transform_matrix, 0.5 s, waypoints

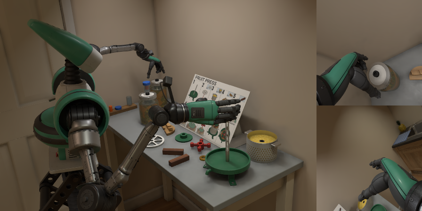R 468 -426 412, 80 58 -15, 59 -81 7, 96, tips 15 -12 123, 21 106 124, 4 106 125, -13 107 122, -28 104 102. L 560 644 216, 2 1 -100, -93 -37 -2, 89, tips 15 17 121, 17 -108 123, 4 -67 112, -12 -73 116, -27 -90 105. Base. Camera 1 -1362 820, 25 90 -36, 95 -30 -8
right matrix: 0.083 0.589 0.804 0.468 0.141 -0.805 0.576 -0.426 0.986 0.066 -0.150 0.412; gripper: 0.096; thumb: 0.015 -0.012 0.123; index: 0.021 0.106 0.124; middle: 0.004 0.106 0.125; ring: -0.013 0.107 0.122; little: -0.028 0.104 0.102
left matrix: 0.370 -0.929 0.018 0.560 -0.929 -0.370 0.010 0.644 -0.003 -0.021 -1.000 0.216; gripper: 0.089; thumb: 0.015 0.017 0.121; index: 0.017 -0.108 0.123; middle: 0.004 -0.067 0.112; ring: -0.012 -0.073 0.116; little: -0.027 -0.090 0.105
base: 0.000 0.000 0.000

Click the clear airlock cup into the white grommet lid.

right matrix: 0.083 0.589 0.804 0.468 0.141 -0.805 0.576 -0.426 0.987 0.066 -0.150 0.411
left gripper: 0.071; thumb: 0.015 0.012 0.124; index: 0.015 -0.107 0.124; middle: 0.006 -0.044 0.075; ring: -0.010 -0.041 0.067; little: -0.021 -0.039 0.060
